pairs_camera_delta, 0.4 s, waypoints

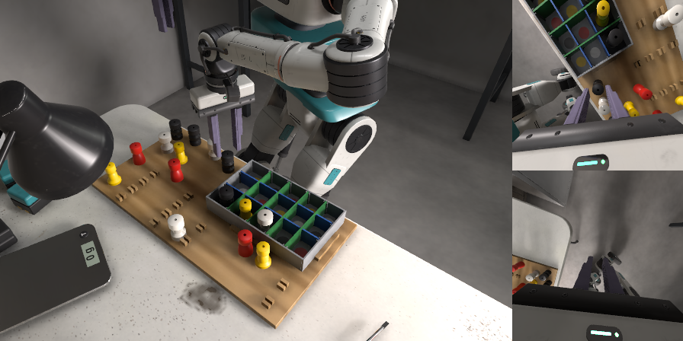R -261 -423 1126, 1 73 68, 46 -61 64, 24. L -68 -55 915, 1 73 68, -88 33 -33, 39. Base. Camera 669, -1 -73 -68

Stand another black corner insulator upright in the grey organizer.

R: position x=+0 y=+0 z=+0 | L: position x=-1 y=+12 z=+11 rotation rx=+0.1 ry=+0.0 rz=+0.1 | base forward=+0 left=+0 turn_left=+0.0
